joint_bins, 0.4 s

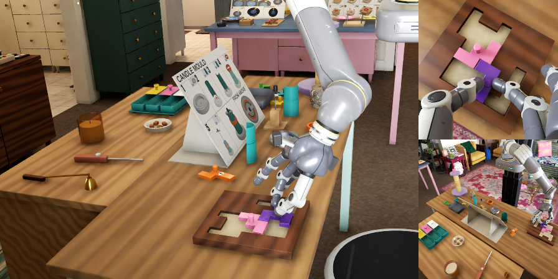R joints -38 77 43 101 79 -68 56, 340 544 49, 47 22 -86, 46 -89 3, 13, tips 0 -20 176, 30 94 176, 0 17 178, -30 94 176. Torso joints 886. Base. Camera 115 1490 613, 35 -86 -38, -93 -35 -6

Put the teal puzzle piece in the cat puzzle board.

128 128 128 128 128 128 128 32 128 127 128 128 144 119 128 129 128 128 142 120 128 128 128 128
